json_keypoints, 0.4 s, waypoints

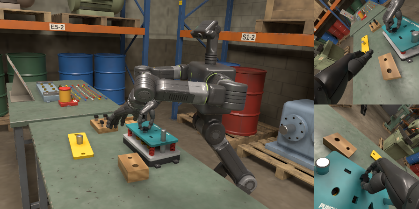R 359 154 131, 0 0 -100, 95 31 0, 15, tips 15 27 124, 15 67 125, 6 45 63, -10 42 56, -22 41 51. L 460 430 217, 0 0 -100, -50 87 0, 23, tips 69 -88 86, 31 -122 114, 6 -130 121, -20 -123 115, -44 -104 100. Base. Camera 531 1344 589, -18 -95 -27, -98 17 5
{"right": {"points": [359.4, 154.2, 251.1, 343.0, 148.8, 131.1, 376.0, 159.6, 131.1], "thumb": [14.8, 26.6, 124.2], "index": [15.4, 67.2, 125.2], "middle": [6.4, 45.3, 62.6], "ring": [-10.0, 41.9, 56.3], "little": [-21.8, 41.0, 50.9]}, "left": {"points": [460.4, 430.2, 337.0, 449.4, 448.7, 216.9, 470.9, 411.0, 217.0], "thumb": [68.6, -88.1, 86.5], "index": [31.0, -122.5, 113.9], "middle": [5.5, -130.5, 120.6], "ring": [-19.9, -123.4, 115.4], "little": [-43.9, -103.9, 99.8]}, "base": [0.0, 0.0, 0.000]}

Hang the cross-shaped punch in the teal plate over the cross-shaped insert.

{"right": {"points": [359.6, 154.0, 240.1, 350.1, 150.9, 120.1, 369.5, 157.3, 120.2], "thumb": [16.1, 41.2, 120.3], "index": [17.2, 53.3, 121.2], "middle": [6.5, 44.6, 63.2], "ring": [-10.3, 41.7, 56.5], "little": [-21.2, 40.6, 51.3]}, "left": {"points": [460.4, 430.1, 336.8, 449.4, 448.4, 216.8, 470.8, 411.1, 216.8], "thumb": [68.8, -87.9, 86.6], "index": [31.2, -122.1, 114.7], "little": [-44.2, -103.5, 99.9]}}
